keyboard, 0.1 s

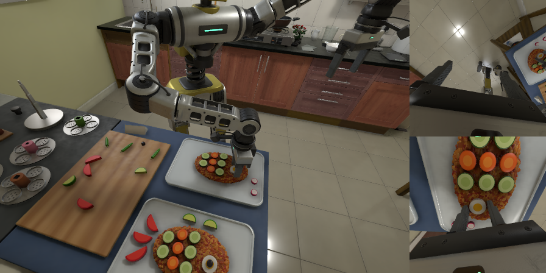R 133 516 393, 0 100 0, -3 0 100, 42. L 470 235 592, 0 100 0, -91 0 -43, 110. Base. Camera 1357, 3 68 73, 100 -5 0

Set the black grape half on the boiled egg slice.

R> r3
